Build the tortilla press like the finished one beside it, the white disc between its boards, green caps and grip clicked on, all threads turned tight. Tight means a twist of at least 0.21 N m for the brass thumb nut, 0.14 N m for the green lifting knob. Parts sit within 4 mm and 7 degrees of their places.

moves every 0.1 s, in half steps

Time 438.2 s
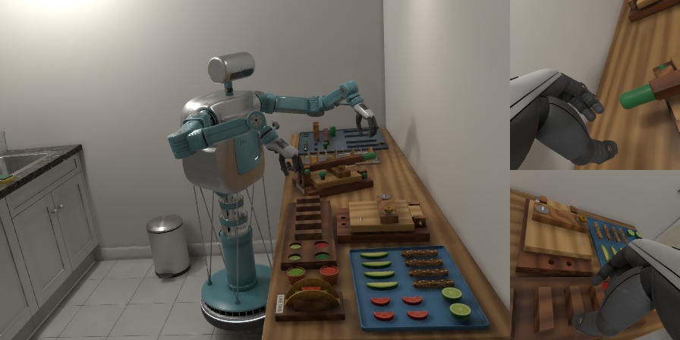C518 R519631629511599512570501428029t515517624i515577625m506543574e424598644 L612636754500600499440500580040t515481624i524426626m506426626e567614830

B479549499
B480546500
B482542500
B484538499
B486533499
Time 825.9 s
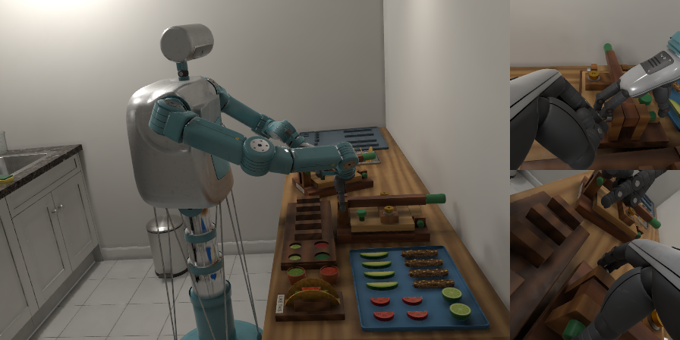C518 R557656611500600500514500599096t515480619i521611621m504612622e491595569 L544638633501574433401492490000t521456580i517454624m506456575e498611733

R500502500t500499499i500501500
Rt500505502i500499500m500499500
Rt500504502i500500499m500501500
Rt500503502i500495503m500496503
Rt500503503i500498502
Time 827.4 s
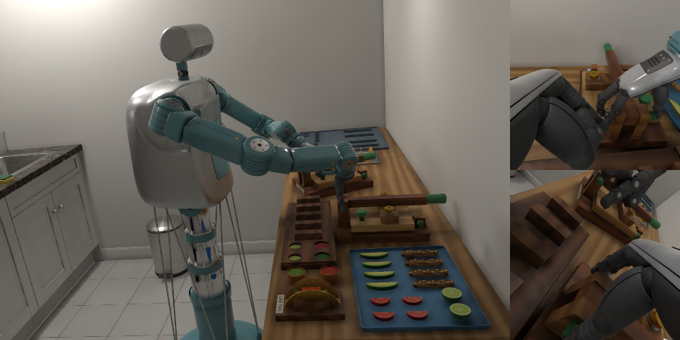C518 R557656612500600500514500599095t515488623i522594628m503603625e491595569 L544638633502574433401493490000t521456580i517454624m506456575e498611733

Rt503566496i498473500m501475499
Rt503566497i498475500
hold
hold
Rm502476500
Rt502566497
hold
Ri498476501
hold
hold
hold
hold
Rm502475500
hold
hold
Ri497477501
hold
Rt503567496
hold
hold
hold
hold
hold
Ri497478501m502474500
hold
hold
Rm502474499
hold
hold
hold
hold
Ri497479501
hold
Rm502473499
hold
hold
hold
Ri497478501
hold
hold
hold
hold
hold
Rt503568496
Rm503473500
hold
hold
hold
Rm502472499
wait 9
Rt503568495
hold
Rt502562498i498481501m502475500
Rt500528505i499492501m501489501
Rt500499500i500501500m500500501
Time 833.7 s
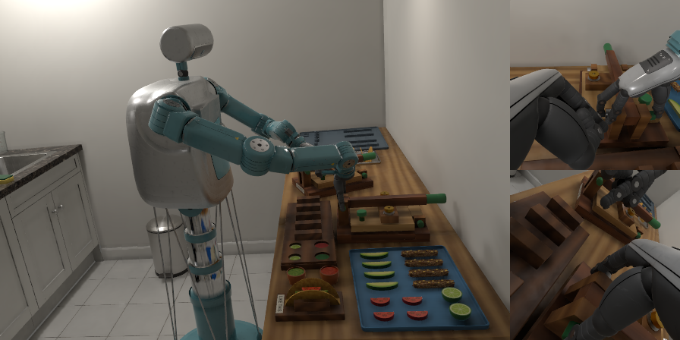C518 R557656612500600499514501599096t515487623i522593628m504603626e491595569 L544638633501574433401493490000t521456580i517454624m506456575e498611733

Rm500501500
Rt500499500i499502500m500502500
Rt499499499i499502499m500502499
Rt499497498i499504499m500503498
Rt500495496i499513495m500506496
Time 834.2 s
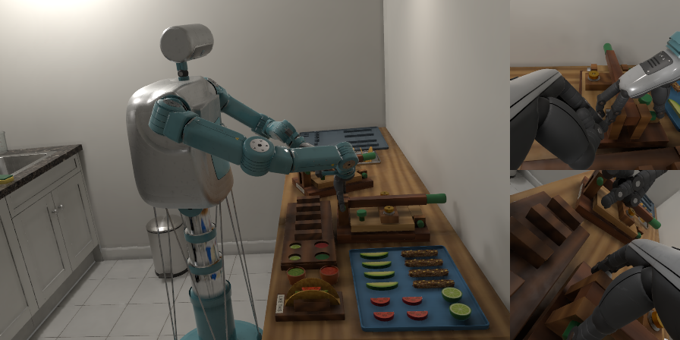C518 R557656612500600500514500599096t515483621i522596627m504606625e491595569 L544638633501574433401493490000t521456580i517454624m506456575e498611733

Rt500495497i499517493
Rt500499499i499517491m500504498
Rt500501501i499515490
Ri499509493m500501500
Ri500501500
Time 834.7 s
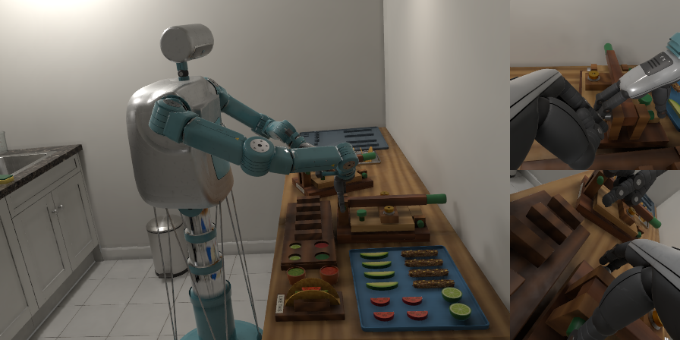C518 R557657611500600500514500599096t515481620i521616617m504612622e491595569 L544638633501574433401492490000t521456580i517454624m506456575e498611733

Rt500500499i500496504
Ri501494504
hold
hold
hold
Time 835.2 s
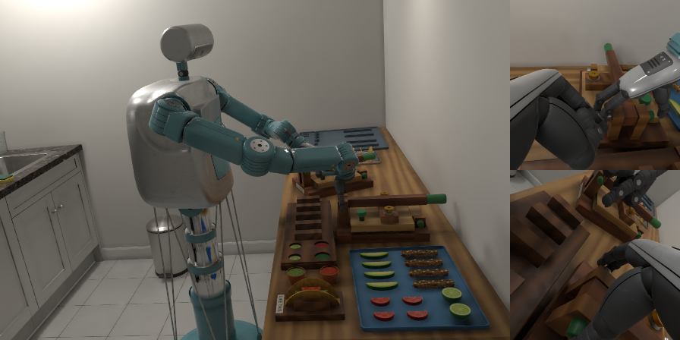C518 R557656611500600500514500599096t515481619i522611621m504612622e491595569 L544638633501574433401492490000t521456580i517454624m506456575e498611733

R500486500
R500470500
R500458500
R500454500
R500460500498500501500
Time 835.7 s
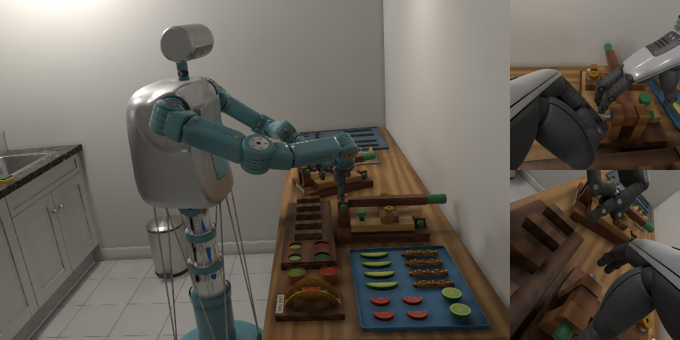C518 R557647611500600499514501599096t515481619i522611621m504612622e491593566 L544638633501574433401492490000t521456580i517454624m506456575e498611733

R500470500
R500484500
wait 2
R500500500
Rt500501501i498500501m500493501
Rt500503502i497498502m500469498
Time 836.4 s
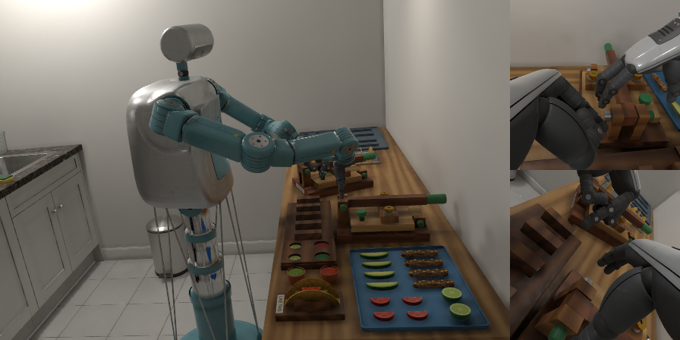C518 R557644611499600499514501599096t515481620i521612621m504608623e491591565 L544638633501574433401492490000t521456580i517454624m506456575e498611733

Rt500505503i495495503m501440476
Rt500506503i495494502m502443458
Rm502464457
hold
hold
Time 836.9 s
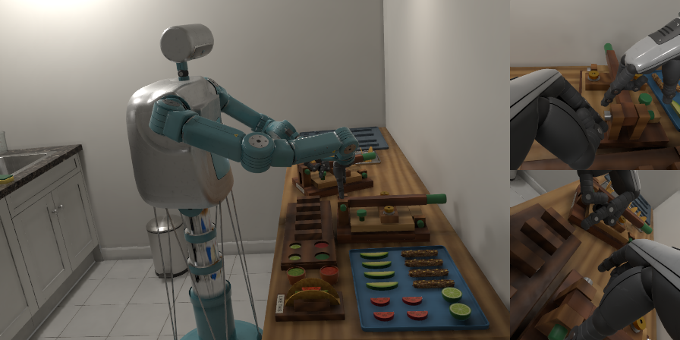C518 R557645611499600499514501599073t515487623i515606623m506544577e491591565 L544638633501574433401492490000t521456580i517454624m506456575e498611733

Rm500499496
hold
hold
R502502496504512505500t500505501i500489502
R504502489508526512500t500510501i500483502
R504504483511542519500t500511501i500483501
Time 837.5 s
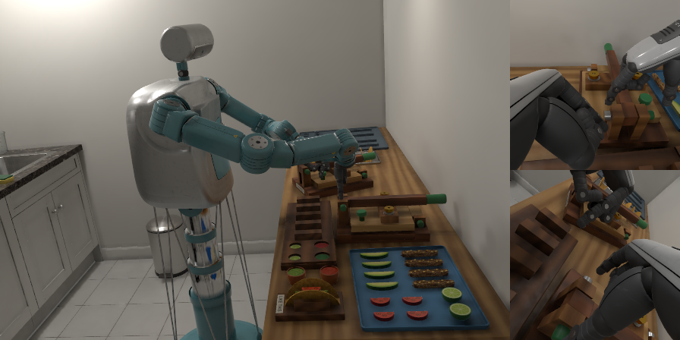C518 R558645610495600502523499597063t515492624i515596625m506544575e490592564 L544638633501574433401492490000t521456580i517454624m506456575e498611733

R506504479514552525500t500513500i500487500e489506478
R506506479517556528500t500512500i500488500e486506475
R506506476518556530500t500513500i500487500
R504506478518558530500t500513500i500488500
R503506476517558528500t500512500i500488500
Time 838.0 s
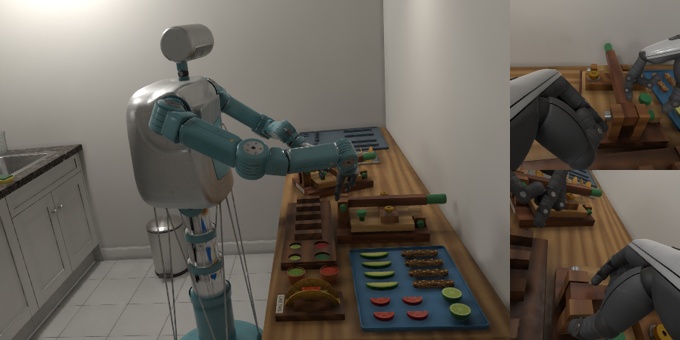C518 R558646606476594524568498574034t515511624i515576625m506544575e486594558 L544638633501574433401492490000t521456580i517454624m506456575e498611733

R503506476517558528500t500510500i500495500
R503506476518558527500t500509500i500495500
R501506477519558528500t500502500i500499500
R500508476518558530500t501510498i501485497m500500498
R500508476518558530500t501501500i500498500m501500500e474502467
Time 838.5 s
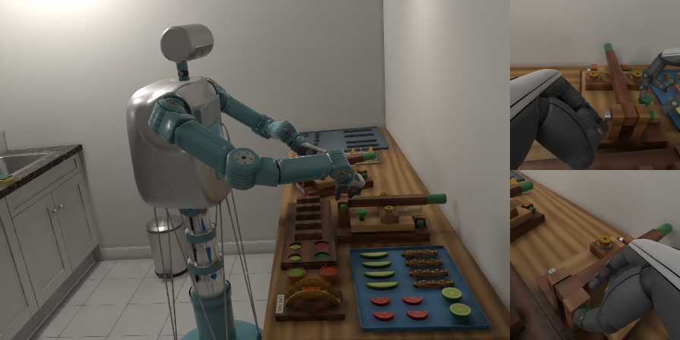C518 R559647600474581552595512529018t515523624i515567625m506543574e479598550 L544638633501574433401492490000t521456580i517454624m506456575e498611733

R499508477517558528500t500504500
R500506479517556528500t501511498i501491498m500500499
R498508480515552527500t502527491i504474490m500500497
R497512487510536518500t500502500i500499500m499500500
R493518495506520510500t499491503i498513503m500500502
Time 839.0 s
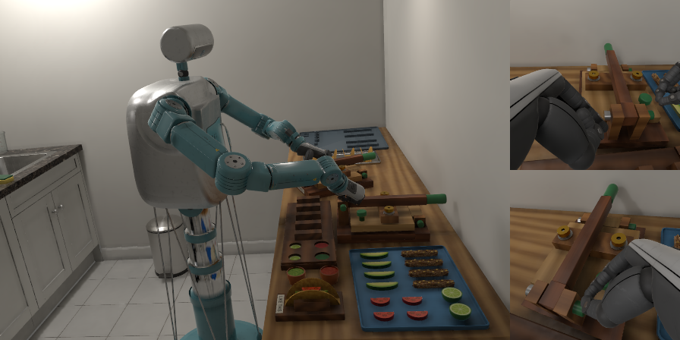C518 R559649596486568572594532488000t516539621i517551621m506543572e473598543 L544638633501574433401492490000t521456580i517454624m506456575e498611733

R496514498t499487504m500500502
R497506500
R500500500
Ri500501500
R500500500500502500500
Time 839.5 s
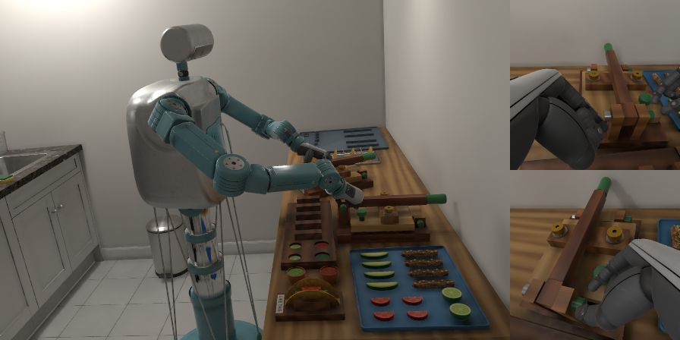C518 R558651596487567573593534485014t515526625i515567625m506543574e472599543 L544638633501574433401492490000t521456580i517454624m506456575e498611733

R499506508
R496512514
R496516517
R495518512
R494520508
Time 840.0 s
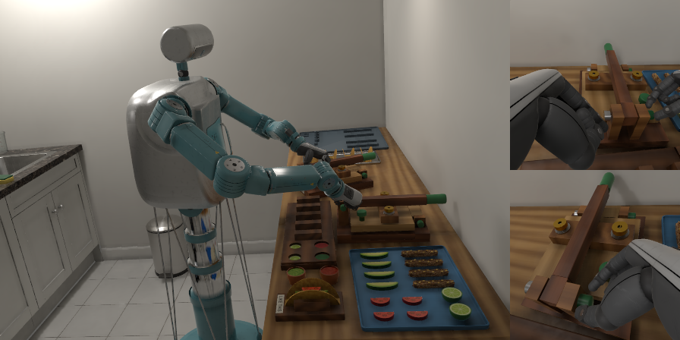C518 R557654599488567573593534484014t515526625i515567625m506543574e472600544 L544638633501574433401492490000t521456580i517454624m506456575e498611733

R495516504
R497510503
hold
hold
hold
Rt500506500i500496500
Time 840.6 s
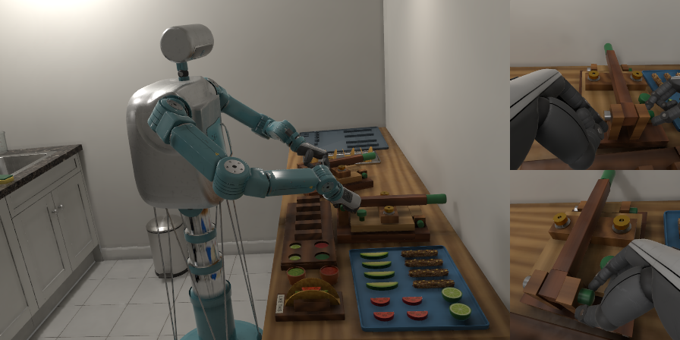C518 R556656599488567574593534484014t515526625i515567625m506543574e472601545 L544638633501574433401492490000t521456580i517454624m506456575e498611733

hold
Rt500506500i500496500
Rt500505500
Rt500501500i500499500
Rt500504499i501495499m500500499
Rt500505498i501494498m500500497
Rt500507498i501492498
Rm500500497
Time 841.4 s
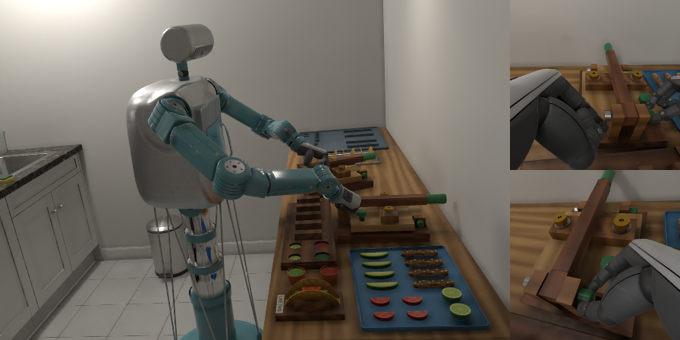C518 R556656599488567573593534484006t515533624i515563625m507543572e472601545 L544638633501574433401492490000t521456580i517454624m506456575e498611733

Rm500500497
Rm500500497
Rt501507498m500500497
Rm500500497
R500500497m500500497
R499500493
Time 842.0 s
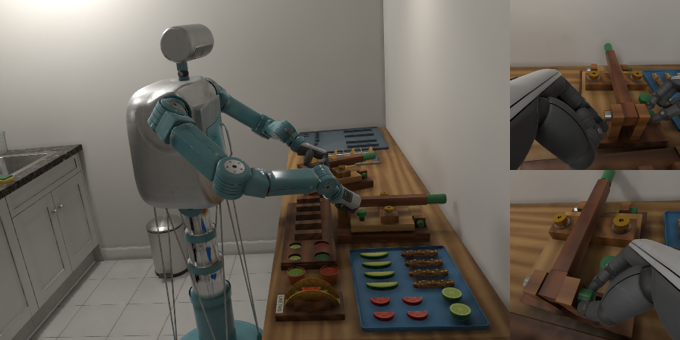C518 R556656599488567573593534484005t515533624i515563625m507544566e472601545 L544638633501574433401492490000t521456580i517454624m506456575e498611733

R499500490
R498500491m500501498
R499500493
hold
hold
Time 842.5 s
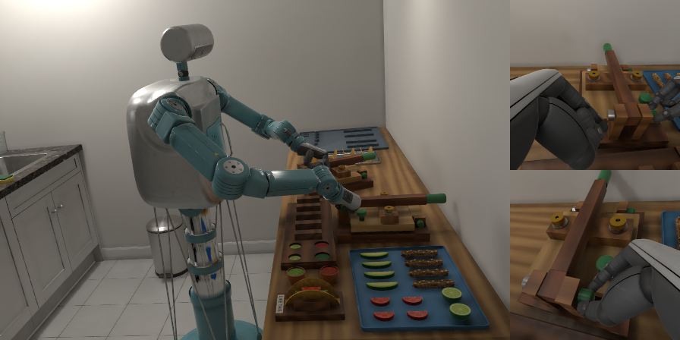C518 R556656598488567574593534484006t516533624i515563625m507545564e471601544 L544638633501574433401492490000t521456580i517454624m506456575e498611733

hold
R500500506
R502500511
R501500510
R501500504
hold
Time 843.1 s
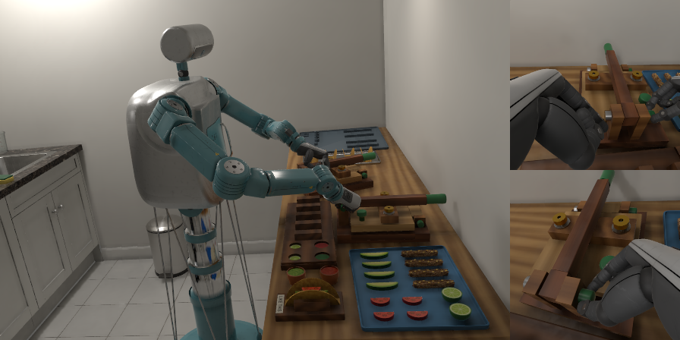C518 R556656599488567573593534484006t516533624i515563625m507545564e472602545 L544638633501574433401492490000t521456580i517454624m506456575e498611733

hold
Rt500503499i500496499
Rt500499500i500499500
Ri500501500
Rt500499500i500502500
Rt500498500i500503500
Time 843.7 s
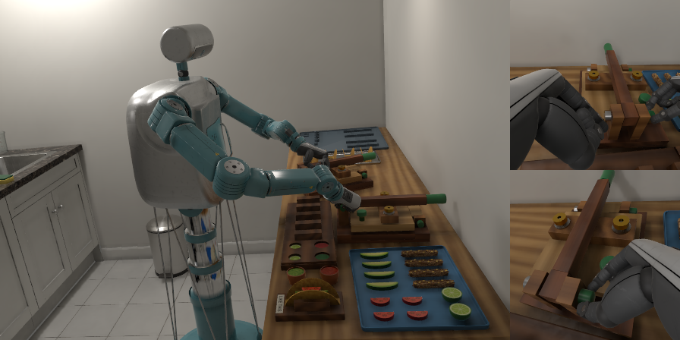C518 R556656599488567574593534484009t515531624i515564626m507545564e472602545 L544638633501574433401492490000t521456580i517454624m506456575e498611733

Rt500497500i500503500
Rt500497500i500503500
Rt500497500i500501500m500498503
Rm500500506
Rm500500506
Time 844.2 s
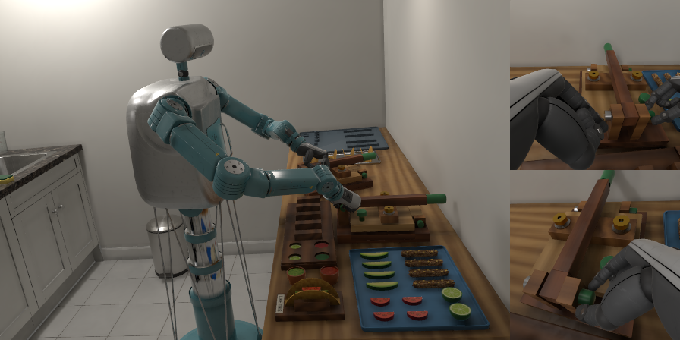C518 R556656599488567574593534484013t515527624i515567626m507544568e472602545 L544638633501574433401492490000t521456580i517454624m506456575e498611733

Rt500499500m500500502
Rm499500502
Rm499500502
hold
Rm500500502
R503490497m500500502 L501490504
R508472493m500500502 L502474511
R504448483m500500502 L503456521
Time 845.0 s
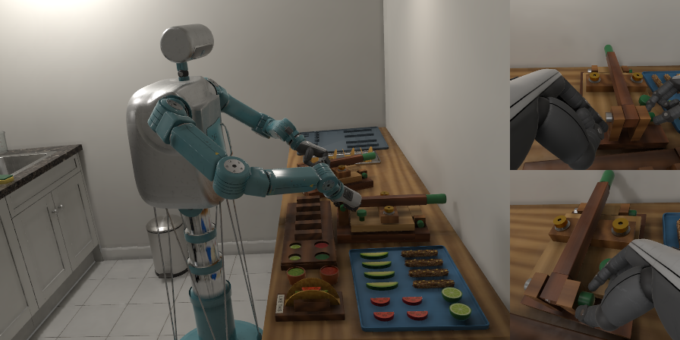C518 R557654599488567574593534484014t515527624i515567626m506544573e472601544 L544635634501574433401492490000t521456580i517454624m506456575e499610734

R492430470e487464464 L505442530
R481424461e478458453 L504442529
R477424459 L503456521
R480434465 L503474513
R485450473 L502488506
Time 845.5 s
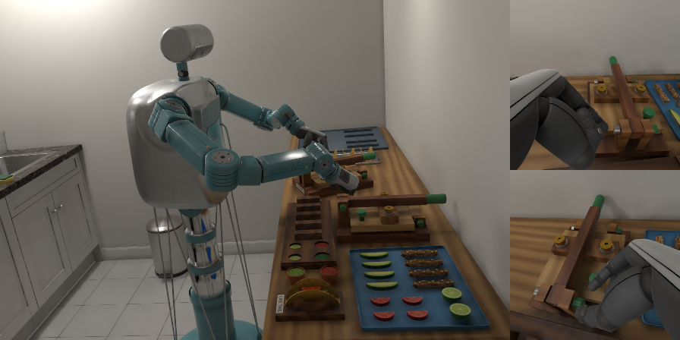C518 R553635589488567573593534484014t515527624i515567626m506543574e467591534 L545623640502574433401493490000t521456580i517454624m506456575e501604739

R491470484
R496488493
hold
hold
L500500500
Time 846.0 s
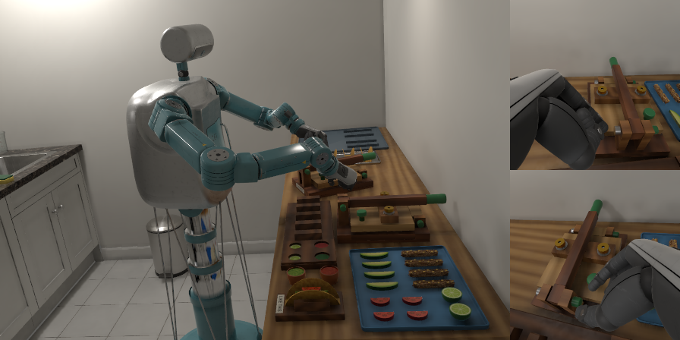C518 R552631587488567573593534484014t515527624i515567626m506543574e465590532 L545623641501574433401492490000t521456580i517454624m506456575e501604739

hold
hold
hold
hold
hold
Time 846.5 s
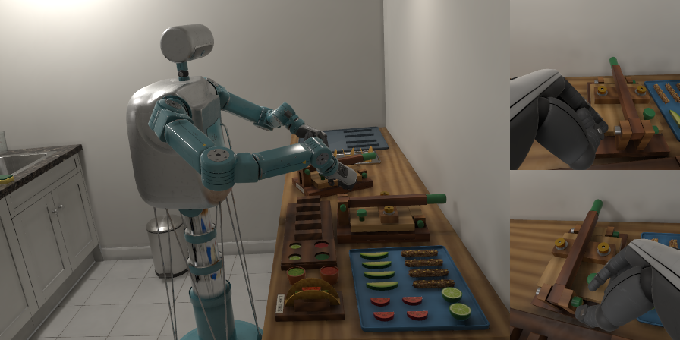C518 R552631587488567574593534484014t515527624i515567626m506543574e465590532 L545623641501574433401492490000t521456580i517454624m506456575e501604739

done
